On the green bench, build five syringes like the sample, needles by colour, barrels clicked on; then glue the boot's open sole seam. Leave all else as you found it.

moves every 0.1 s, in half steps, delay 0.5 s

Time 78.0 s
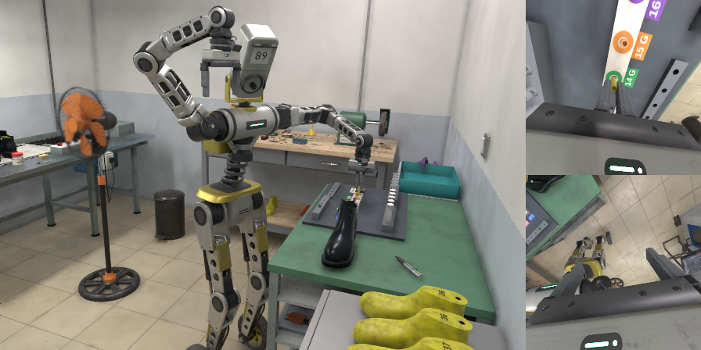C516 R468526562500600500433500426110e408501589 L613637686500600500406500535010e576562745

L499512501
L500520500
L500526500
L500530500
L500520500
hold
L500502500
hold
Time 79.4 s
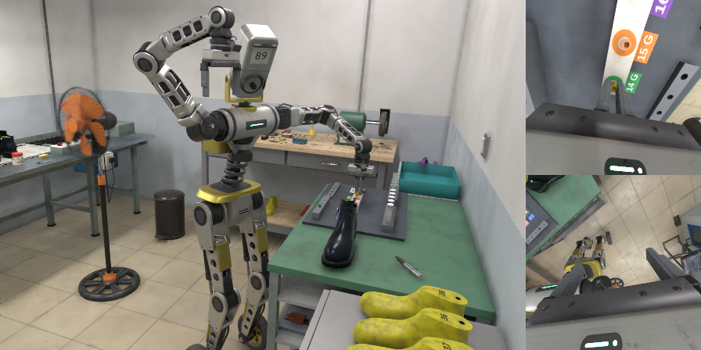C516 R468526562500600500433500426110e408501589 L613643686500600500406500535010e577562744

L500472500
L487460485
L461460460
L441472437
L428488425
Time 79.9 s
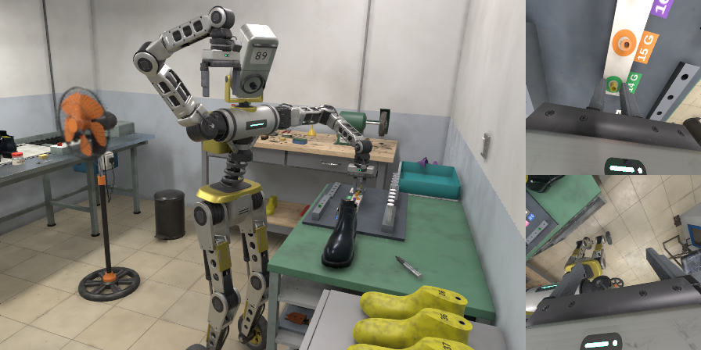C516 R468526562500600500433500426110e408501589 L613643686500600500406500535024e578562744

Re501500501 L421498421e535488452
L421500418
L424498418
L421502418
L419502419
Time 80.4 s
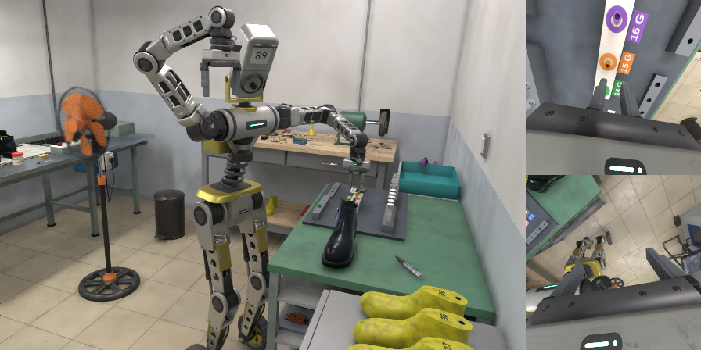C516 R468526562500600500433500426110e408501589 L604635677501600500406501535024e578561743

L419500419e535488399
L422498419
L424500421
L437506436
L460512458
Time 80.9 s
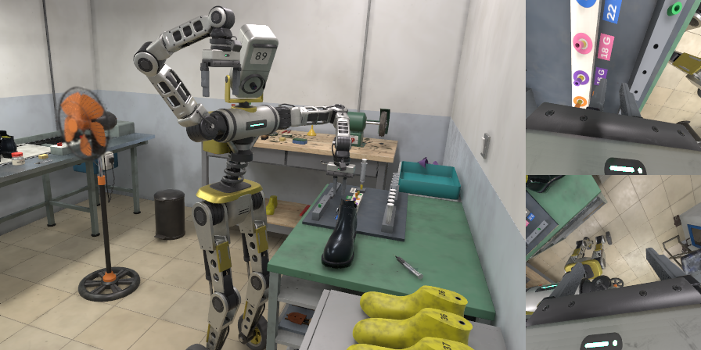C516 R468526562500600500433500426110e408501589 L582635655501600500406500535024e589559726

L480512478
hold
hold
hold
hold
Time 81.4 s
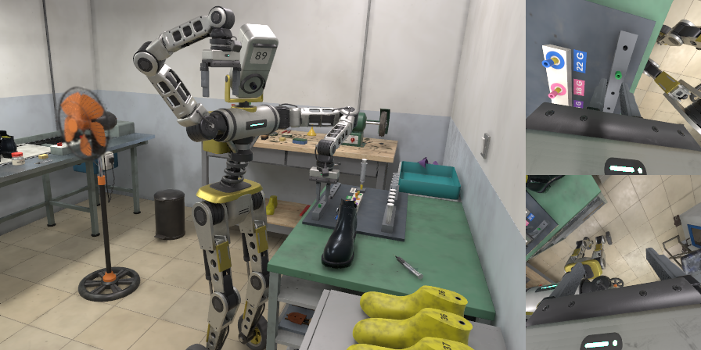C516 R468527562500600500433500426110e408501589 L563635635501600501406500535024e595558697

hold
L500514500
L500528500
L500522500
hold
L500500500
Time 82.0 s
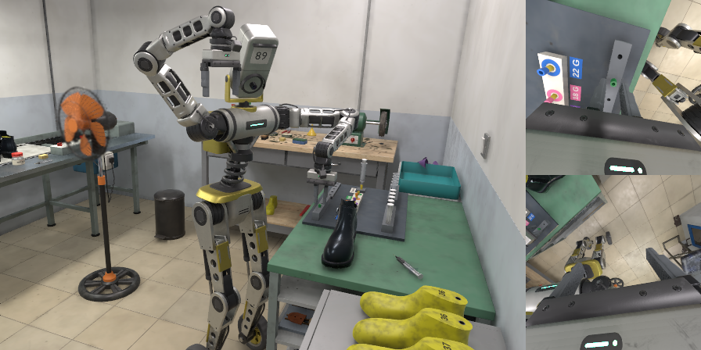C516 R468526562500600500433500426110e408501589 L561637634500600500406500535024e595559693

L500500500500500500485
hold
hold
hold
L500498500500500500497
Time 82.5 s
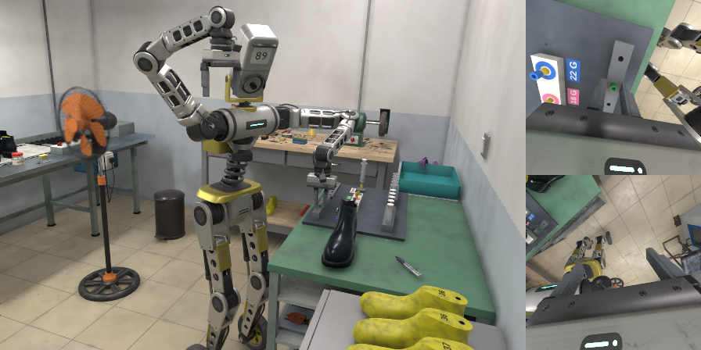C516 R468526562500600500433500426110e408501589 L561640634500600500406500535024e595562693

L500490500
L500478500
L500458500
L504444504e500466518
L527452530e497470551
L552472555e494488589
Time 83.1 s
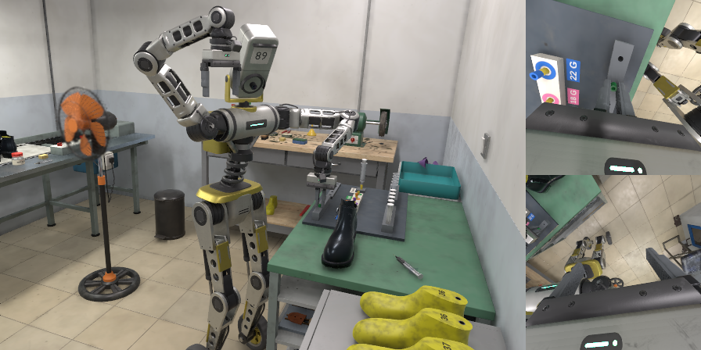C516 R468526562500600500433500426110e408501589 L561640634500600500406500535011e595562693

L568490570e486498604
L572496575
L572500575
L572500575
L574500576
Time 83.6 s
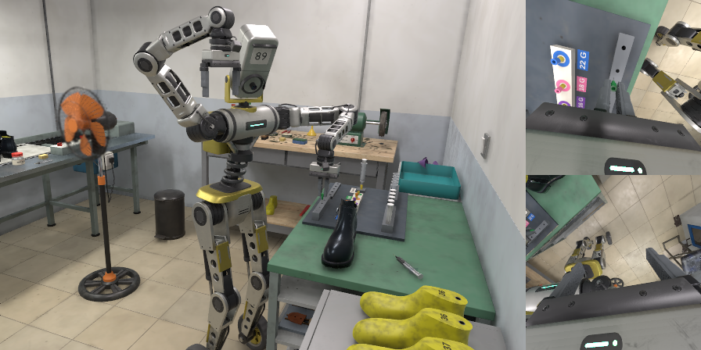C516 R468527562500600500433500426110e408501589 L565629638500600500406500535011e595556698

L574500576
L574500573
L574500573
L572500575
L571502573
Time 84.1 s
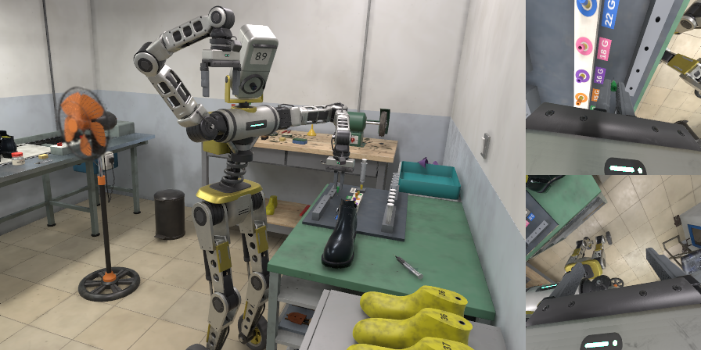C516 R468526562500600500433500426110e408502589 L585628658500600500406500535011e589557726

L560508561
L544514546
L524514524
L508510506
L500506500
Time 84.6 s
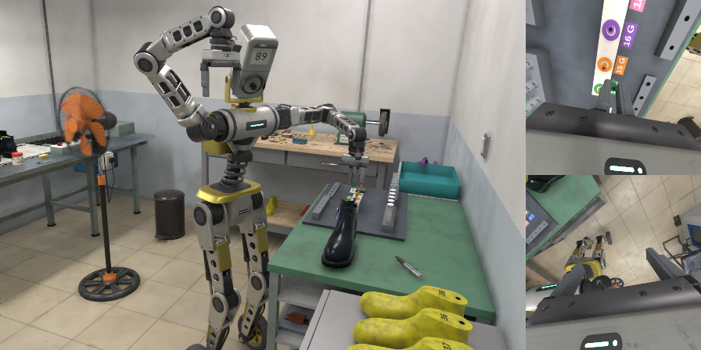C516 R468526562500600500433500426110e408502589 L605628678500600500406500535011e578561743

hold
hold
hold
hold
L500508500
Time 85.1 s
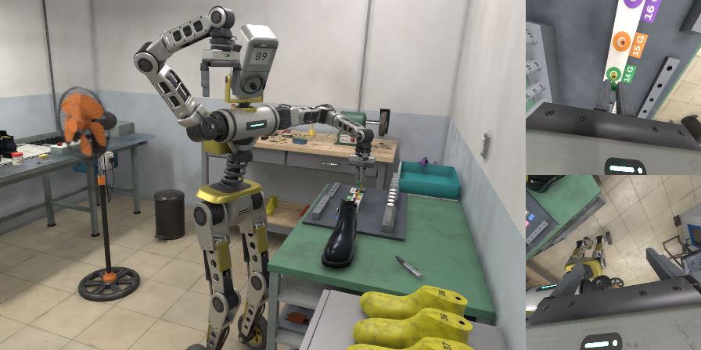C516 R468526562500600500433500426110e408502589 L613631686500600500406500535011e575562746

L500520500
L500530500
L501534499
L501530499
L500522500
hold
L500502500
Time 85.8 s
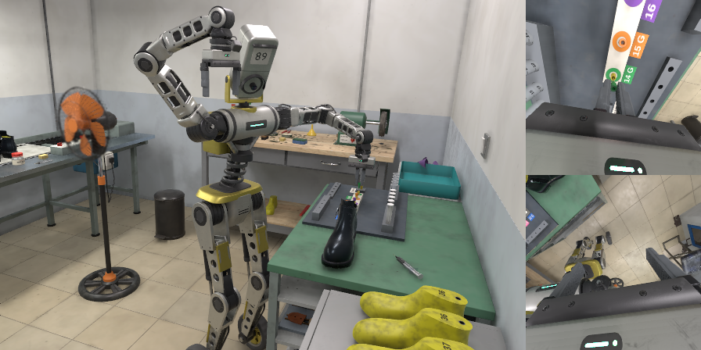C516 R468526562500600500433500426110e408502589 L613633686500600500406500535011e576562746

hold
hold
hold
L500502500500500500513
hold
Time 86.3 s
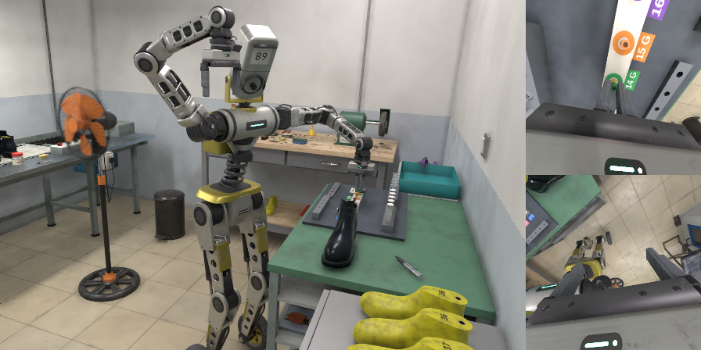C516 R468526562500600500433500426110e408502589 L613640686500600500406500535011e577562745

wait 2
L499490499
L499472499
L510456491500500500522
L531448475
Re499500499 L552450459e535478458
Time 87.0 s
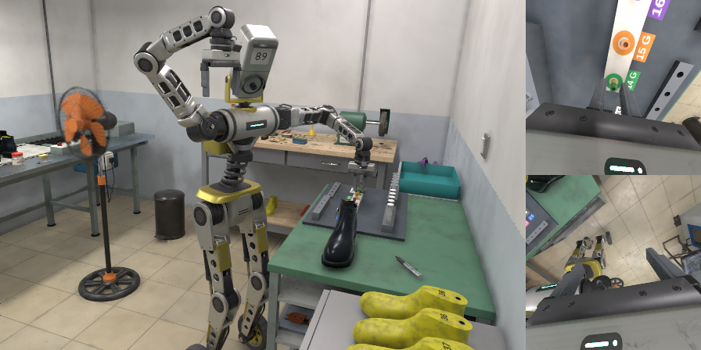C516 R468526562500600500433500426110e408502589 L613640686500600500406500535024e577562745

L567458448
L577462445
L579468445
L579470448
L576474453
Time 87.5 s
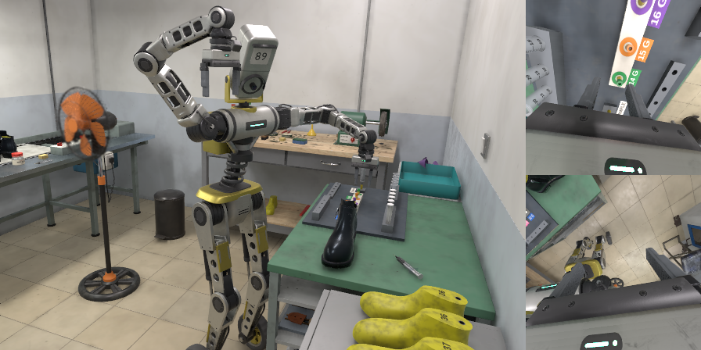C516 R468526562500600500433500426110e408502589 L617630682500600500406500535046e578562743

L561486464
L536508481
L516518494
hold
hold
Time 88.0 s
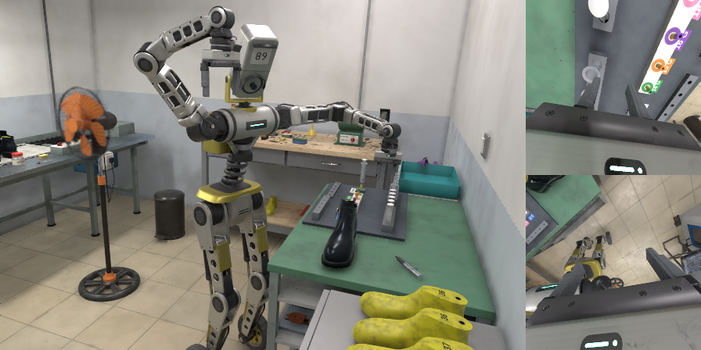C516 R468526562500600500433500426110e408502589 L638621668500600500406500535046e590556724

hold
hold
hold
L500518500
L500532500
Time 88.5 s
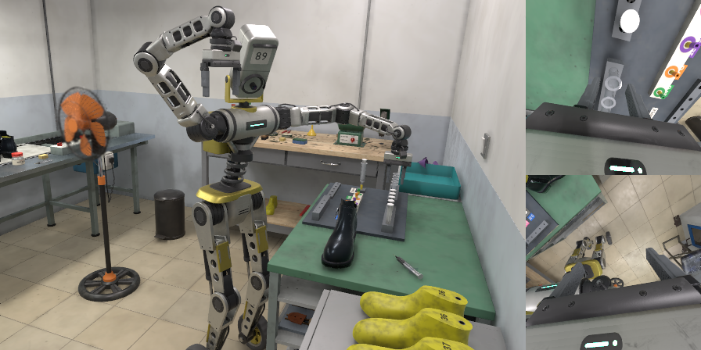C516 R468526562500600500433500426110e408502589 L645622664500600500406500535046e593556713

L500526500
hold
hold
L500500500500500500475
hold
hold
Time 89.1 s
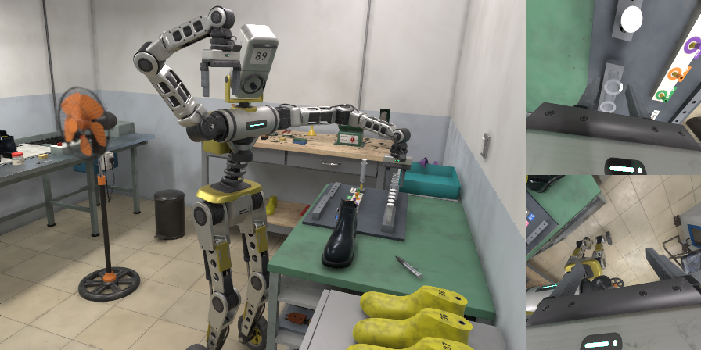C516 R468526562500600500433500426110e408502589 L645626664500600500406500535046e593557713

hold
L500498500
L500488500
L500470500
L500444500
L493428495e495472507
L466442474e495472507
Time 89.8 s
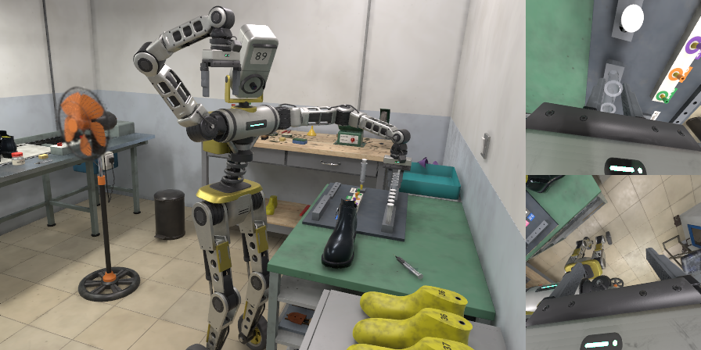C516 R468526562500600500433500426110e408502589 L645627664500600500406500535030e593558713

L435468451e495480507
L416488439
L410496436
L410498433
L409498431
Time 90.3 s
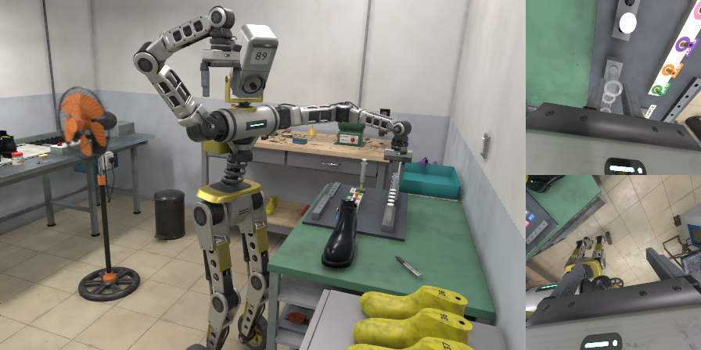C516 R468526562500600500433500426110e408502589 L644616664500600500406500535030e593554714

L407500433499500501500
L407500433e505484461
L410498433
L413498436
L424506445
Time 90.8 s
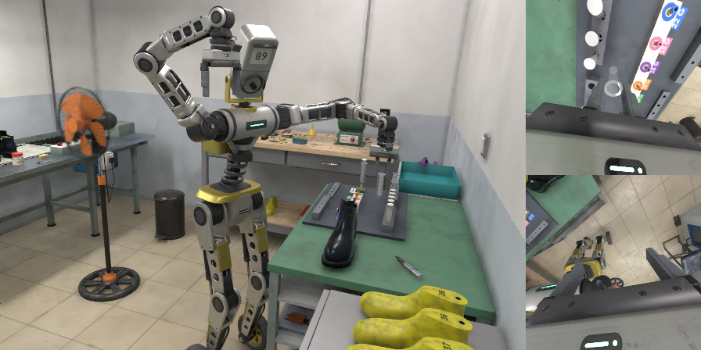C516 R468526562500600500433500426110e408502589 L623611648501600500406500535030e592551713

L441514456
L467514476
L490510492
L500506500
hold
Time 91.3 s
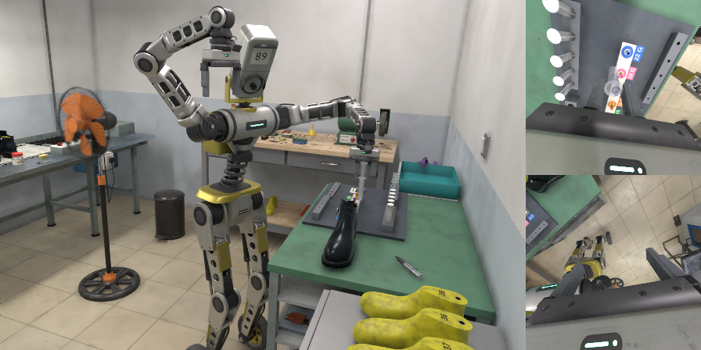C516 R468526562500600500433500426110e408502589 L598611630501600500406500535030e594547702

hold
hold
hold
hold
L499500501
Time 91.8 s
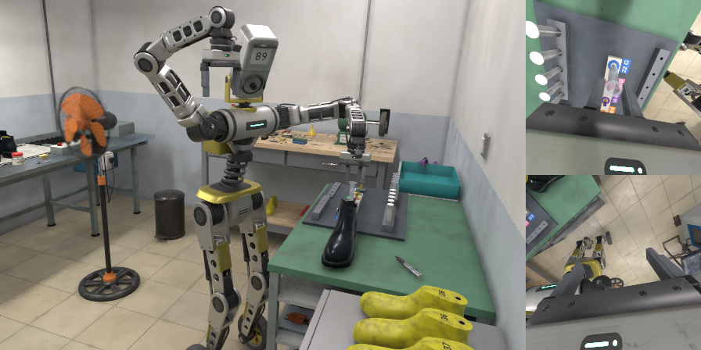C516 R468526562500600500433500426110e408502589 L590614624500600500406500535030e594548696

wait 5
L500504500
L500508500
L500510500
L500508500
L504510499501500504500
L509514498503500506500
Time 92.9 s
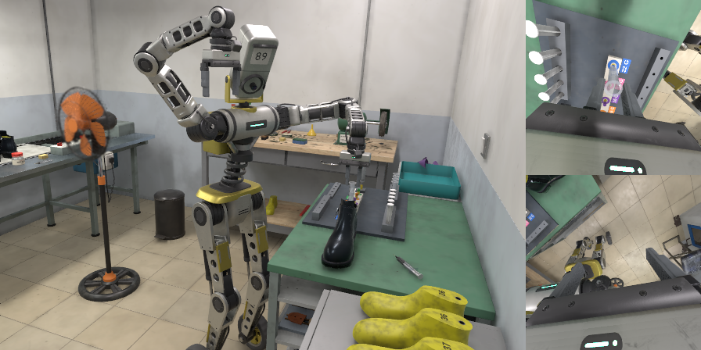C516 R468526562500600500433500426110e408502589 L590614624500600500406500535030e594548696

L509526498503500506500
L503538500
L503538503
L500538506
hold
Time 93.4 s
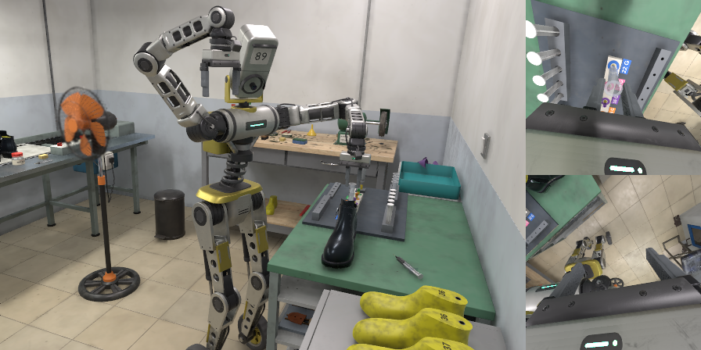C516 R468526562500600500433500426110e408502589 L590615624499600500406499535030e594549695

L498526507
L500514508
L500502508
L498500507
L497500503
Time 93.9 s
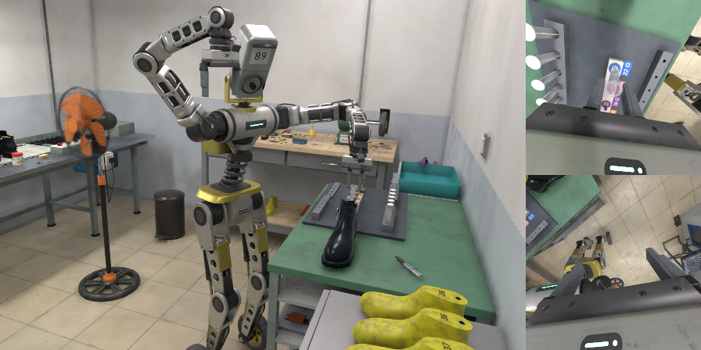C516 R468526562500600500433500426110e408502589 L591617623498600499406498535030e595550694

hold
hold
hold
L499500501501500501516
hold
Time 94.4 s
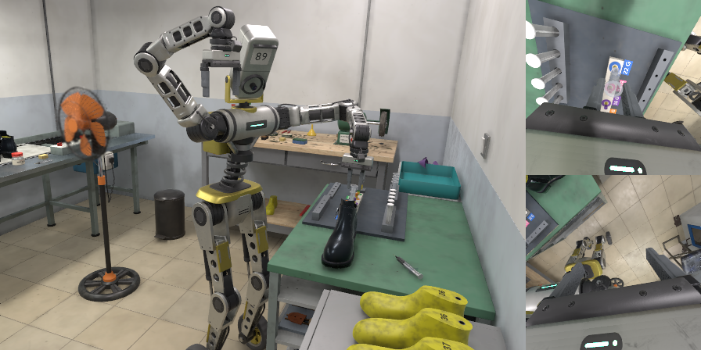C516 R468526562500600500433500426110e408502589 L592617624497600500406497535030e595550695

hold
hold
L500490500
L500470500e497480500
L516464512
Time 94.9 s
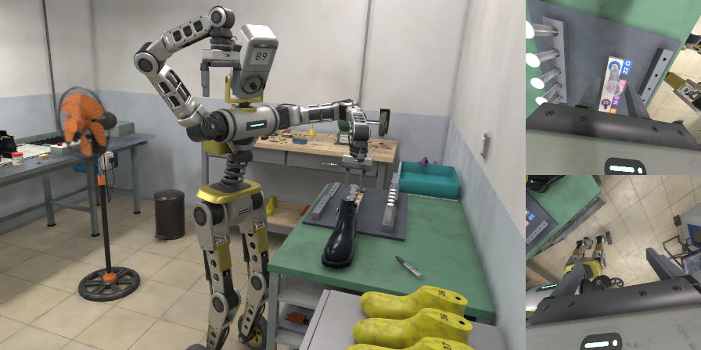C516 R468526562500600500433500426110e408502589 L591617624498600501406497535046e594550695

L543476536
L564496556
L573506566499500499500
L574512568
L576514566500500497500
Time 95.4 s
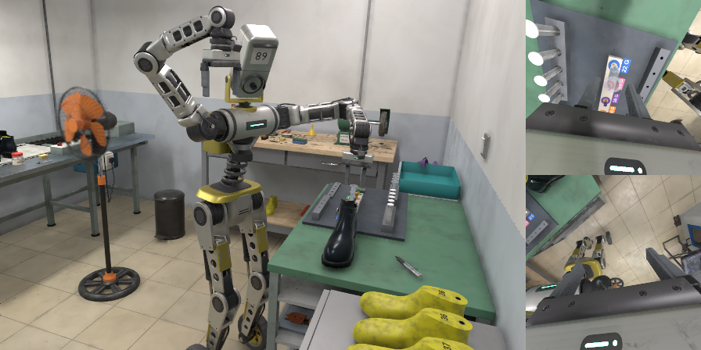C516 R468526562500600500433500426110e408501589 L591613624497600501406497535046e594548695

L576516566
L574516568
L574514568e491506532
L576512566500500497500e491502526
L576512566
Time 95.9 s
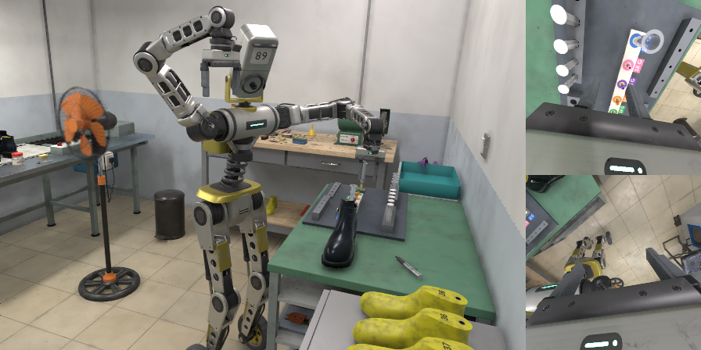C516 R468526562500600500433500426110e408501589 L609613640498600500406498535046e593550708

L577514568
L574514565
L572512562499500499500
L557516551
L534518532500500497500
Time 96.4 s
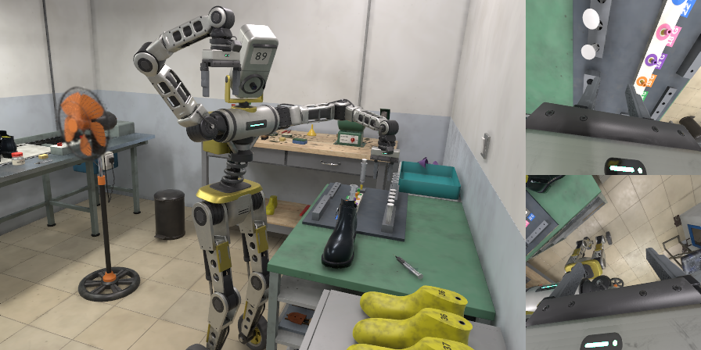C516 R468526562500600500433500426110e408502589 L630617658499600500406499535046e591553718

L516516512
hold
L500502500
hold
hold
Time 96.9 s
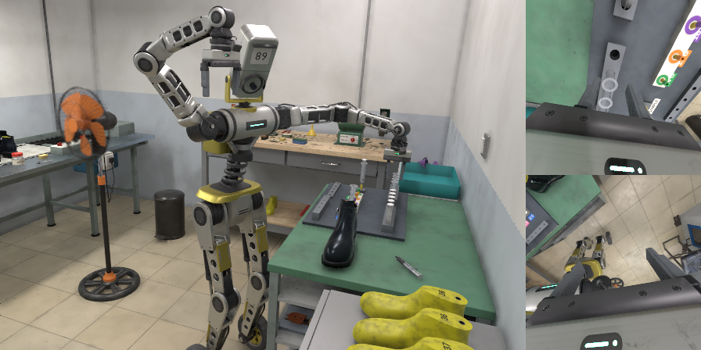C516 R468526562500600500433500426110e408502589 L648621674499600500406499535046e592556718

L500500500
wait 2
L500516500
L499530499
L499524499
L500510500
hold
